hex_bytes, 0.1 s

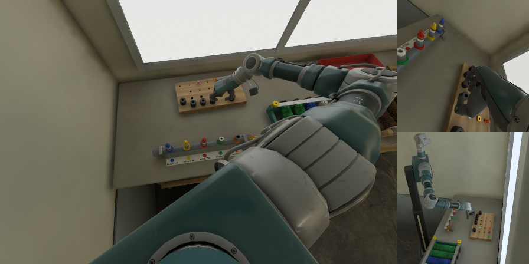R 107 627 444, -1 100 0, -100 -1 -6, 19, tips 17 23 107, 17 70 108, 6 44 74, -10 40 66, -22 39 59. Base. Head -34 66. Camera 754, 0 91 40, 100 0 0

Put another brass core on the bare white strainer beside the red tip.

7328008178007FB8DCCD2800800800800800800800800800800800800800800800800800800800800
